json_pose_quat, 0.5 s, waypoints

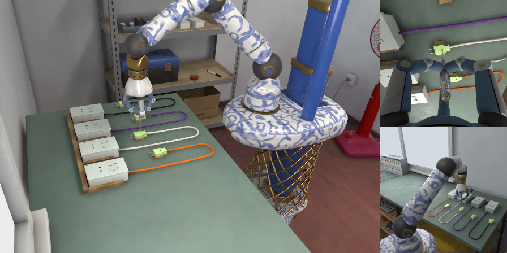R 570 4 93, -2 -3 -100, -78 62 0, 7, tips 0 -9 130, 9 6 130, -11 8 130. Base. Camera 831 964 686, -36 -76 -54, -92 40 5
{"arm": {"position": [0.570, 0.004, 0.093], "rotation": [0.016, 0.433, -0.901, 0.008], "gripper": 0.007, "thumb": [0.000, -0.009, 0.130], "index": [0.009, 0.006, 0.130], "middle": [-0.011, 0.008, 0.130]}, "base": [0.000, 0.000, 0.000]}

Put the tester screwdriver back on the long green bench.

{"arm": {"position": [0.570, 0.004, 0.091], "rotation": [0.017, 0.343, -0.939, 0.007], "gripper": 0.018, "thumb": [-0.002, 0.008, 0.116], "index": [-0.022, -0.006, 0.096], "middle": [0.022, -0.009, 0.089]}}
